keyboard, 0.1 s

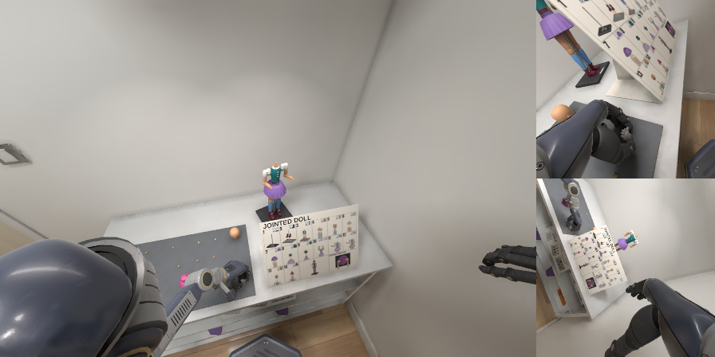R 456 355 91, 26 94 22, -62 0 78, 96, tips 15 -12 123, 21 106 124, 4 106 125, -13 107 122, -28 104 102. L -106 824 259, 18 98 -12, -54 0 -84, 18, tips 15 -31 124, 24 -63 125, 6 -65 125, -10 -40 66, -21 -39 59. Base. Camera 848, 0 68 74, 100 0 0

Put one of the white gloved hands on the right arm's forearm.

L> x8 thumb 0 -2 0 index -1 1 0 middle 0 2 0
